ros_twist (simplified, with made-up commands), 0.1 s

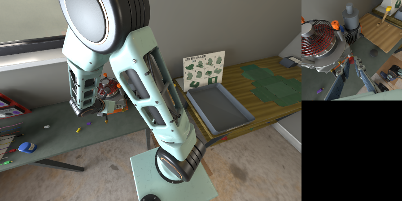R 428 185 976, 48 -32 -82, -51 -86 4, 19. Base. Camera -10 111 1539, 57 -20 -79, -33 -94 0

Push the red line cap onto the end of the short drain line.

twist: {linear: {x: -0.044, y: 0.132, z: 0.002}, angular: {x: -0.43, y: -0.18, z: 0.53}}
gripper: {position: 0.000}
cmd_vel: {linear: {x: 0.000, y: 0.000}, angular: {z: 0.00}}
